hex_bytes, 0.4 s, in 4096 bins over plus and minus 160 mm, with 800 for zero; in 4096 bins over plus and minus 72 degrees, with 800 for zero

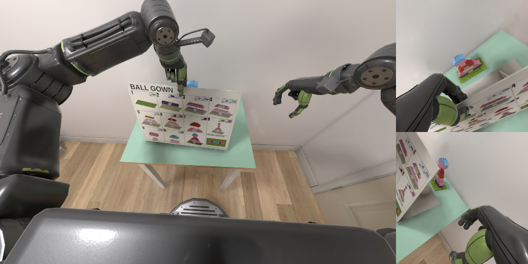R 305 331 335, 0 100 -1, -37 1 93, 54, tips 15 13 124, 24 81 125, 6 81 125, -10 41 66, -21 39 60. L -60 310 398, -1 97 -24, -5 -24 -97, 0, tips 14 -39 124, 23 -51 126, 5 -53 125, -10 -43 56, -22 -41 51. Base. Head 3 55. Camera 1343, 0 82 57, 100 0 0

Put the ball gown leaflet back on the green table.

8008008008008008007078008008008008008008008008008008008008008008007F47E2876800800800FFF800800800800800800800800800800800800800800800800800800800800
